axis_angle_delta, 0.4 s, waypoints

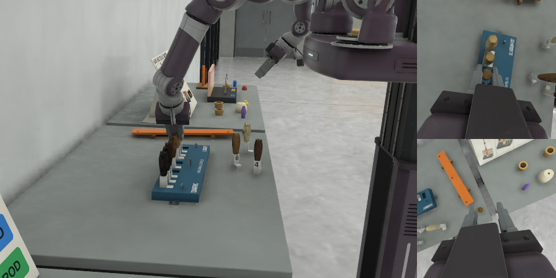R 248 -481 235, 60 -15 -79, -25 -97 0, 46. L 512 -56 101, -1 -58 -81, -100 -1 2, 21. Base. Camera 327 1191 474, 7 -95 -29, -100 -8 3

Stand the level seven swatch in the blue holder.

right position: 0.1 0.7 -0.2; rotation: 0.02 0.02 1.00 2.0
left position: 0.0 0.0 -0.2; rotation: -0.92 -0.12 0.37 0.1; gripper: 1.3
base: 0.0 0.0 0.0
